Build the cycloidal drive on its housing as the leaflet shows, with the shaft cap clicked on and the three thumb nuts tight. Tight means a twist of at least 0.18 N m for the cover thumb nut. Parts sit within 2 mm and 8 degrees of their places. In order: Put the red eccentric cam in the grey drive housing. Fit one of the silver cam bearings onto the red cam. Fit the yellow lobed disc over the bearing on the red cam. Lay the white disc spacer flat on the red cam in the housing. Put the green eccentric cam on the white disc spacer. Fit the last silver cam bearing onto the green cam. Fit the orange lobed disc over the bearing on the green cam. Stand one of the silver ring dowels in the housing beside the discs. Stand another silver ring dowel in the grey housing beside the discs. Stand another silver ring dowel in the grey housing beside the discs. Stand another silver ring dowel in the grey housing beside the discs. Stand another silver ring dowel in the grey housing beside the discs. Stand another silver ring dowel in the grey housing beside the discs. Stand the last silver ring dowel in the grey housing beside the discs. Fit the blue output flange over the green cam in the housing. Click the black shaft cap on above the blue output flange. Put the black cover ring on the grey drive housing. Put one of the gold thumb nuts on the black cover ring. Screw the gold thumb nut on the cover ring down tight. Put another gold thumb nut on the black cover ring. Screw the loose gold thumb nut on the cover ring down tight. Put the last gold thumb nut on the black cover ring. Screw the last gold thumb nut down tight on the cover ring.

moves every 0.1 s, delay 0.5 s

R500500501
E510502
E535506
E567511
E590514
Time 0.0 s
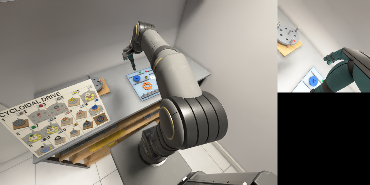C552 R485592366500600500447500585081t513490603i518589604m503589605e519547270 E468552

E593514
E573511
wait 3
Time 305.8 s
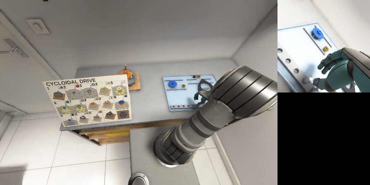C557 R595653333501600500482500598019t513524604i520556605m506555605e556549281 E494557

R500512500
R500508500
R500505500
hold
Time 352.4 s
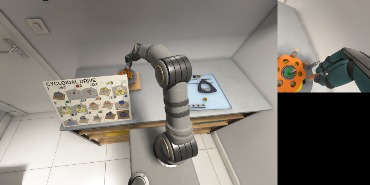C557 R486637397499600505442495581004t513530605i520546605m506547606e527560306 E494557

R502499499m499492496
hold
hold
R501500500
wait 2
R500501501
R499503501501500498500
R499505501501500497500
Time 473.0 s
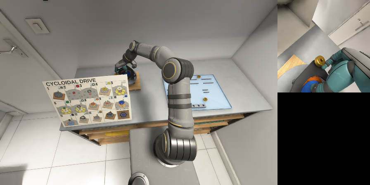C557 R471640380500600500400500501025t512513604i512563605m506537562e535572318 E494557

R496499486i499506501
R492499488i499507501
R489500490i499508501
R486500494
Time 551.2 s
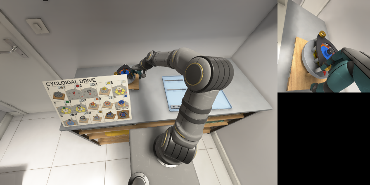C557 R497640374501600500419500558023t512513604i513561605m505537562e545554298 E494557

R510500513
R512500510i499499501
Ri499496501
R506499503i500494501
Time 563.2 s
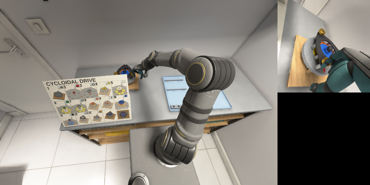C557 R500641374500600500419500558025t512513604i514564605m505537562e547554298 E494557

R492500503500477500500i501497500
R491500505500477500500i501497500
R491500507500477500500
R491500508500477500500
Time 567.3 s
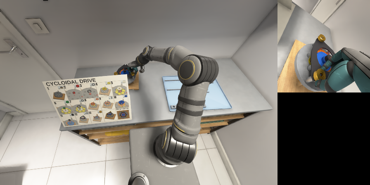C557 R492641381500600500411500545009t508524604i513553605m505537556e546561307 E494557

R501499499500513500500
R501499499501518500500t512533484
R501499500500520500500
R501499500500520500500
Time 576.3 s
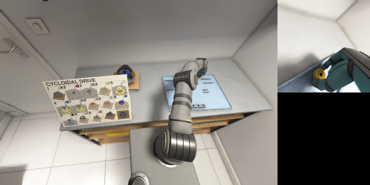C557 R624669398501600500591499542012t513522605i513556605m505537562e554597327 E494557

R500498500
R499494500m500500497
R498488500500499500500
R491484501500495500500
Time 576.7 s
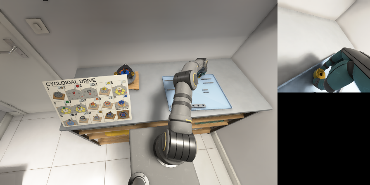C557 R624669398501600500591499542010t513523604i513555605m505537558e554597327 E494557

R482484502500489500500i501484495m500501498
R471486504500483500500
R464488505500478500500
R460488505499476500500
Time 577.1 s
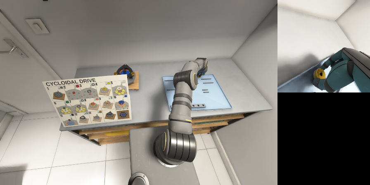C557 R624668398500600500591499542010t512524604i514555605m505537555e554597327 E494557

R458488505499475501500
R457487506499474501500
R457487506500474501500
R457487506500474500500
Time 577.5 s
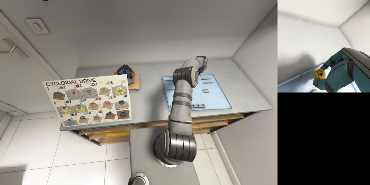C557 R618663399501600501585499552011t512524604i513555605m505538553e551590326 E494557

R458487505500475500500
R458487506500475501500
R458487506500475501500
R458487506500474501500
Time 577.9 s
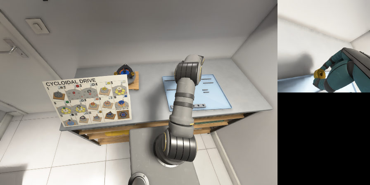C557 R605659401500600500567500574011t512524604i513555605m505538553e549580322 E494557

R457488505500474501500
R458487506500474501500
R457488506500475501500
R458487506500475500500
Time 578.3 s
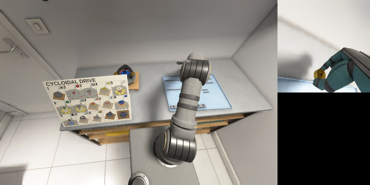C557 R591655403500600500544500590011t512524604i513555605m505538553e551572317 E494557

R457488506500475500500
R458488505500474500500
R458488506500474501500e502502501
R458488506500474501500e501504504
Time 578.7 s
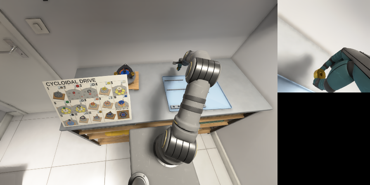C557 R577651405500600500516500599011t512524604i513555605m505538553e554568313 E494557

R457487506499474501500e499506506
R457488506500475500500
R458487506500475500500
R458488505500475500500
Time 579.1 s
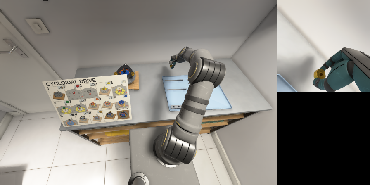C557 R563648407500600500488500599011t512524604i513555605m505538553e556568311 E494557

R458488505500474501500
R457488506500474501500
R457488506500474501500
R454488505500475500500
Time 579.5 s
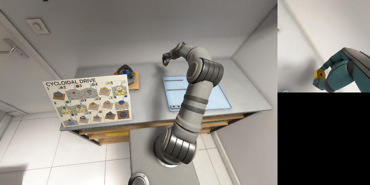C557 R550644409500600500460500592011t512524604i513555605m505538553e556569313 E494557

R448488504500475500500
R441489501500478500500
R434491498500482500500
R430493494500488500500
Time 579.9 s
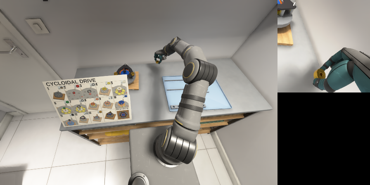C557 R536640411500600500435500576011t512524604i513555605m505538553e555573316 E494557

R428495492500493500500
R430498490
R433498490500499501500
R441499490
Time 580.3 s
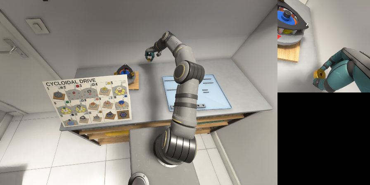C557 R519636412500600500417500556011t512524604i513555605m505538553e550579322 E494557

R451499491
R462499493
R473499495
R482499497
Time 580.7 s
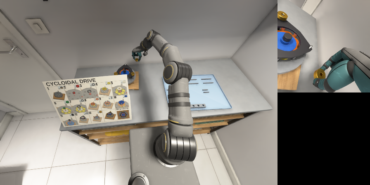C557 R496635410500600500413500549011t512524604i513555605m505538553e540581324 E494557

hold
hold
hold
hold
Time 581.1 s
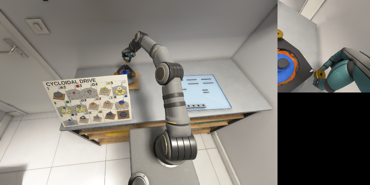C557 R480635407500600500413500549011t512524604i513555605m505538553e532581323 E494557

R501501500
R501503500
R502505499501500501500
R502506499
R502507499
R501507499501500501500
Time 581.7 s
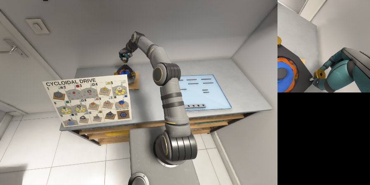C557 R477635406500600500413500549011t512524604i513555605m505538553e529582323 E494557

R501508500
R501507500
R501507500
R500505500
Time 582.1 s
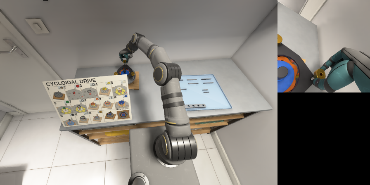C557 R477636406499600500413499549011t512524604i513555605m505538553e530581323 E494557

R500503500
hold
hold
R501501500500505500500
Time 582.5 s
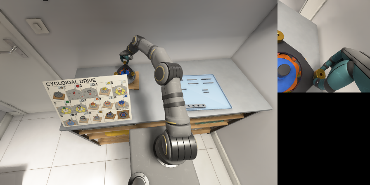C557 R477639406498600501413498549011t512524604i513555605m505538553e531581323 E494557

R501501500500511500500
R501501500500518500500
R501501500500523500500
R501501500500526500500
R501501500500527500500
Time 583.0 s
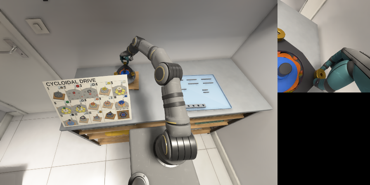C557 R477640406498600501413498549011t512524604i513555605m505538553e531582324 E494557

R501501500500524500500
R501501500500521499500
R501501500500514499500
hold
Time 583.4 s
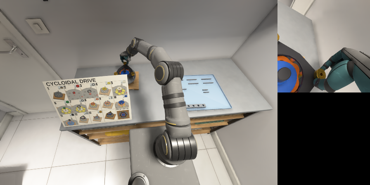C557 R477640406498600502422498562011t512524604i513555605m505538553e530577321 E494557

Rt503515496
hold
hold
Rt501508498i501492498
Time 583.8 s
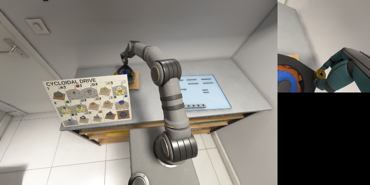C557 R477640406499600502441498581011t512524604i513555605m505538553e525572317 E494557

Rt499500500i500500501
Rt500499500i500501500
Rt500498500i500501500
Rt500498500i500501499
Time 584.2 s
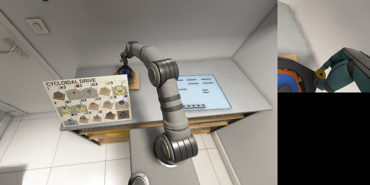C557 R477640406499600502447498585011t512524604i513555605m505538553e523571316 E494557

Rt500497500i500502500
Rt500492500i500509500m500499504
Rm500500505
Rt501494500i500505500m500500505
Rm500500505
Rm500500504
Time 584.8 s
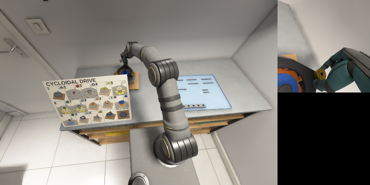C557 R477641406500600502447498585014t512521604i513558605m505538553e523571316 E494557

Rm500499504
R502499498499498500500
R505498495498493500500
R507498493498492500500
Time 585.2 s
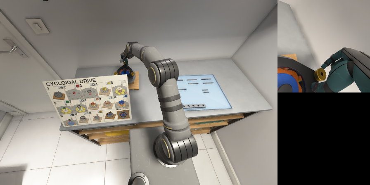C557 R477641406500600502447498585025t512514604i512566606m505537557e523571316 E494557

R507499493499493500500
R508499495
R511500497
R515500498
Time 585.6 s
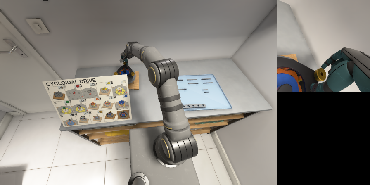C557 R477641406500600502447498585026t513513604i512566606m505536562e523571316 E494557

R517500497i500495499
R516500495i501493499
R514500491i501491499
R510499489i501490500
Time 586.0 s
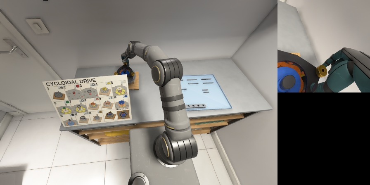C557 R479640404500600501440499580027t513513604i512568606m505536562e526570316 E494557

R505499487i501490500
R500499488i501495500
R495500489i501498500
R492499491i500503500
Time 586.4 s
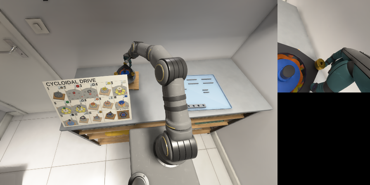C557 R481640403500600501440499580028t513513604i512571605m505536562e528568314 E494557

R489500493i500505500
R487500497
R484500500i500506501
R485500505i499507501
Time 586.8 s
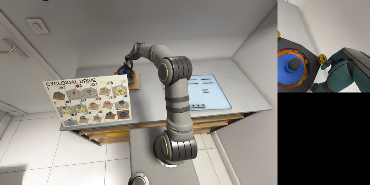C557 R485640400500600501440499580023t513513604i513561605m505536562e531566312 E494557

R488501508i499508501
R492501511i499509501
R497500514i499509500
R502500514
